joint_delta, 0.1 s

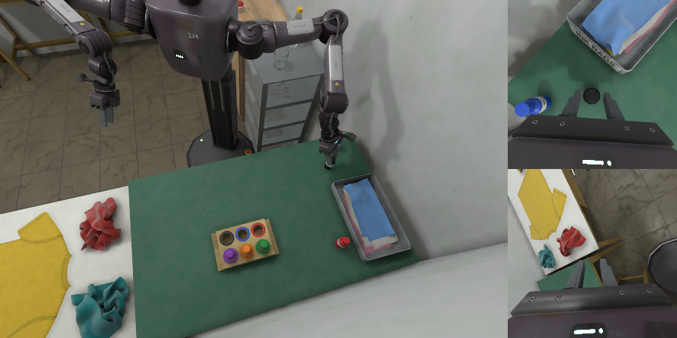R joints 139 59 -132 139 -71 -13 -111, 433 -243 207, 49 -9 -87, -87 -11 -48, 28. L joints 76 119 -98 108 -54 -19 -37, 254 654 74, 16 38 -91, 92 -39 0, 42. Torso joints 787. Base. Camera 875 441 996, -45 -10 -89, -27 96 3

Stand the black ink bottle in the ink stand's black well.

L500499499499500500500497 B500500500
